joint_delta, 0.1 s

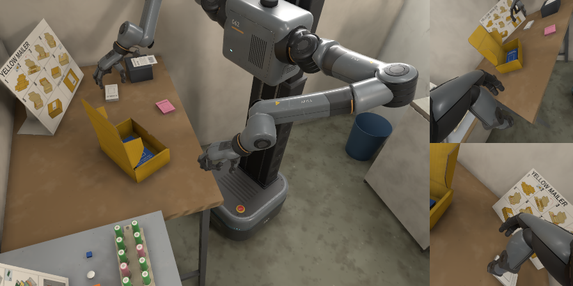R joints 49 111 -83 132 32 -39 90, 487 -398 938, 2 0 -100, 96 -29 2, 73, tips 17 2 123, 28 91 125, 6 92 124, -13 40 67. L joints 48 102 -59 133 102 -36 -16, 470 241 975, -1 0 -100, -58 82 0, 60, tips 17 -9 123, 27 -84 124, 6 -85 124, -13 -41 67. Torso joints 673. Base. Camera 928 679 1743, -49 -49 -72, -75 66 5

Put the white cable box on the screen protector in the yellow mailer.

R475557488470507567503499t500500500i500500500m500499500r500500500 L500500500500499500501499t500500500i500501500m500500500r500500500 B500500500
